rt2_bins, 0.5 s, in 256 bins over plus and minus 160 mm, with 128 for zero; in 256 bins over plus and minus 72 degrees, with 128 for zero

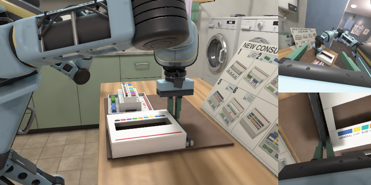R 520 -206 39, -1 -6 -100, -98 19 0, 12. L 402 131 342, 25 -97 -7, -96 -25 7, 110. Base. Camera 182 -755 344, 34 88 -33, 93 -36 -1

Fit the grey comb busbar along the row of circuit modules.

0 127 131 148 128 128 128 241 128 128 128 128 128 128 0 128 128 128
